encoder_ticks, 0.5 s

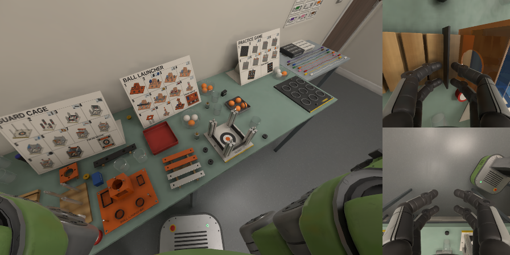R joints 70 -6 95 28 113 156 -76, 228 -612 191, 0 0 -100, -47 88 0, 29, tips 19 -23 146, 18 23 147, -18 23 147, -18 -23 147. L joints 72 38 24 30 31 -132 -7, 176 713 37, -34 -12 -93, -88 -30 36, 16, tips 19 16 146, 18 -16 146, -18 -15 146, -18 17 147. Torso joints 712. Base. Camera 104 -4 729, 58 -4 -81, -6 -100 0
2850,1975,3126,2361,3330,3827,1186,29,19,-23,146,18,23,147,-18,23,147,-18,-23,147,2864,2480,2318,2391,2402,547,1965,16,19,16,146,18,-16,146,-18,-15,146,-18,17,147,712,0,0,2048

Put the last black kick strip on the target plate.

2850,1974,3127,2361,3330,3828,1186,30,18,-23,147,18,23,147,-18,23,146,-18,-23,147,2866,2471,2322,2397,2402,548,1963,7,19,11,146,18,-11,146,-18,-10,146,-18,11,147,712,0,0,2048
